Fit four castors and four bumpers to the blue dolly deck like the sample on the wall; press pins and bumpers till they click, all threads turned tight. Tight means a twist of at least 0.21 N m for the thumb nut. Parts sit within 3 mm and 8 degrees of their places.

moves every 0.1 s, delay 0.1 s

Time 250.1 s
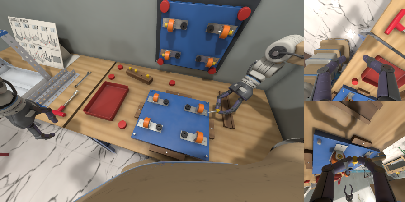C555 R580615316449579466523475406009t500489644i500514646e626535291 L401604291500600500471500596042t500530646i500471647e372511251

R500500499500500499500t500537473i500445448
hold
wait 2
R499499499
R498500500
hold
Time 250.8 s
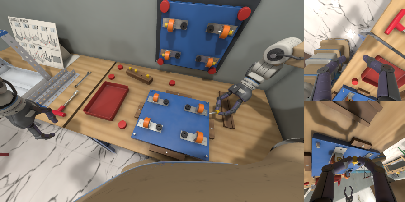C555 R581616316449579466523475406009t500489644i500514646e625536291 L401604291500600500471500596042t500530646i500471647e372511251

R498499499
hold
hold
hold
B501502497
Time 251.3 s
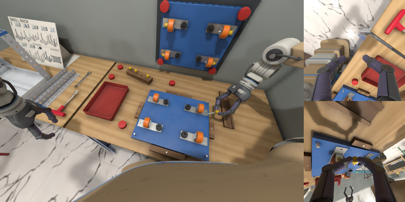C555 R580616317449579466523475406009t500489644i500514646e625536291 L401604291500600500471500596042t500530646i500471647e372511251

B503508487
R499498499 B507516473
B512524459
B516531447
B518537437
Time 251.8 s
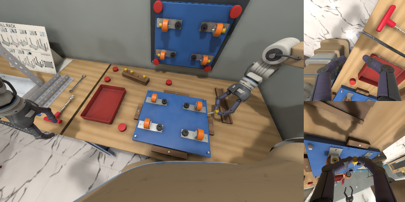C555 R579616317449579466523475406009t500489644i500514646e625536294 L400603292500600500471500596042t500530646i500471647e373511249

B520540431
B522542426
B522543425
B521542428
B520539432
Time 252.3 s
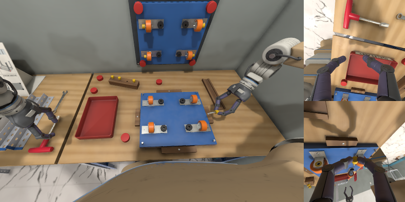C555 R580616317449579466523475406009t500489644i500514646e626536295 L401604292500600500471500596042t500530646i500471647e374511248

B517534441
B513528452
Rt500537474i500446447 B510521465
B506512479
hold
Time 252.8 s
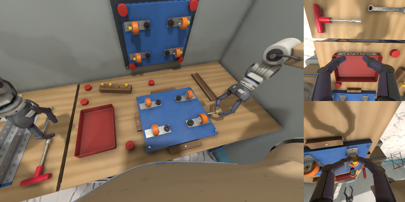C555 R580616317449579466523475406009t500489644i500514646e626536292 L401604291500600500471500596042t500530646i500471647e373511250

hold
hold
hold
hold
hold
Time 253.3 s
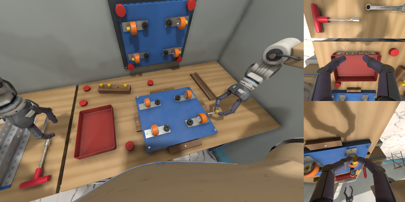C555 R580616317449579466523475406009t500489644i500514646e625536291 L401603291500600500471500596042t500530646i500471647e372511251

hold
hold
R505505499
R509512499
R507516498
R503515497
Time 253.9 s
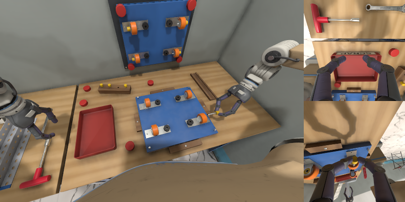C555 R582618317449579466523475406009t500489644i500514646e625537292 L401604291500600500471500596042t500530646i500471647e372511251

R497508497
R493502497
R494499497
hold
hold
